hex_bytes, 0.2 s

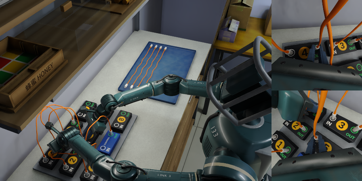R -235 998 834, -57 78 -28, -45 -1 89, 12. L -352 1000 802, -47 76 44, 68 -1 73, 13. Base. Camera 1882, 0 65 76, 100 0 0

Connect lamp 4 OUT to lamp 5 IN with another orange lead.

7FF8057FF7FB8077FEFF9803804802800800800FFF800800800
